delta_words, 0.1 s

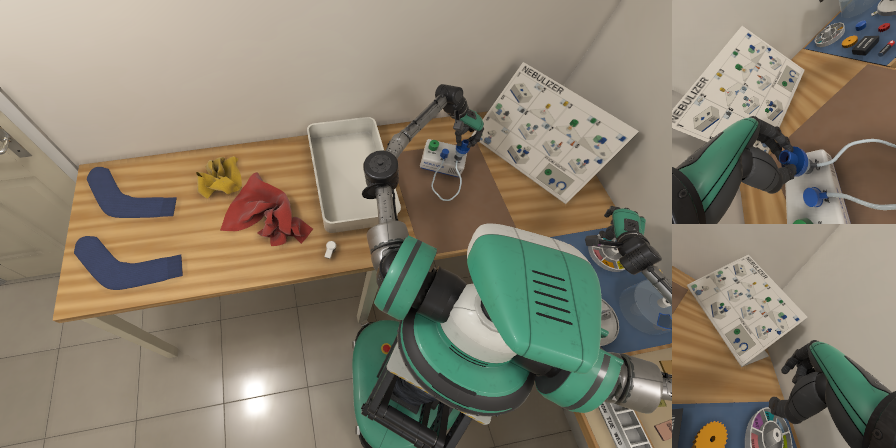R 802 964 527, 22 90 38, 28 -43 86, 25, tips 15 19 124, 15 74 125, 6 44 74, -10 40 66, -21 39 59. L 449 993 855, 0 100 -1, -100 0 -1, 13, tips 17 -32 124, 25 -62 125, 6 -57 124, -10 -43 56, -22 -42 51. Base. Camera 1997, 1 88 48, 100 -1 0

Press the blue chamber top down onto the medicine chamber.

R right 0 open 1t500500500i500500500m500500500r500500500l500500500 L up 1 tipaway 0 open 2t501502500i500499500m500499499r500500500l501501500 B500500500
